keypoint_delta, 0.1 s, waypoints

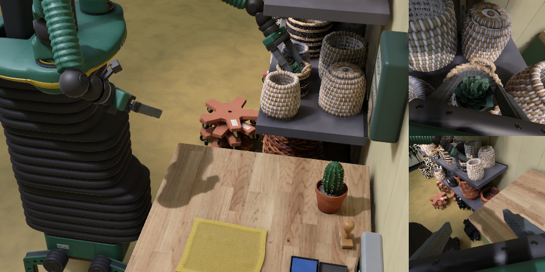R -174 890 1416, 56 61 56, 72 -2 -69, 110. L 336 1065 1983, 57 73 -37, -55 0 -83, 77. Base. Camera 1154, 0 57 82, 100 0 0

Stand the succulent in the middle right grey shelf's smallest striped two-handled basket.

R500500500500500499500500499 L499509501504498503498498496 B500500500
